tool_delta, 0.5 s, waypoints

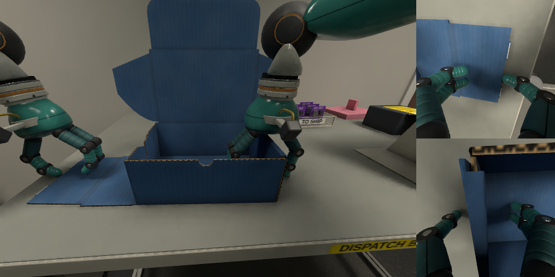R 106 196 268, -3 100 0, -100 -3 -3, 87, tips 0 -52 146, 12 52 146, -12 52 146. L -275 202 273, 19 98 1, -98 19 -3, 56, tips 0 37 134, 12 -36 135, -12 -36 136. Base. Head 0 25. Camera 1064, 0 42 91, 100 0 0

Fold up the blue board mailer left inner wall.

R501500510504501500503t500500500i500504501m500502501 L500494504501500500493t500495495i500505495m500505495 B500500500 E500500
